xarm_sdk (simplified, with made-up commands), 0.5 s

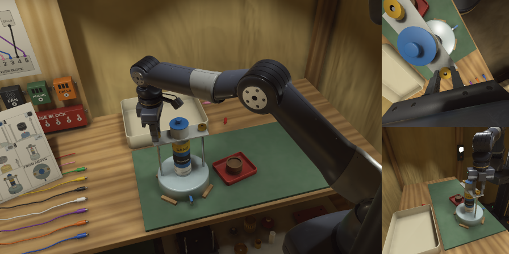R 524 438 1061, 0 0 -100, -95 32 0, 27. Base. Camera -299 498 1761, 75 -16 -64, -24 -97 -5
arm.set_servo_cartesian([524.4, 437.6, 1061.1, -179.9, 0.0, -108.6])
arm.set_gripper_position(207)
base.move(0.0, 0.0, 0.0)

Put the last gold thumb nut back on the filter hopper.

arm.set_servo_cartesian([524.6, 437.8, 1060.2, -179.9, -0.1, -123.0])
arm.set_gripper_position(146)
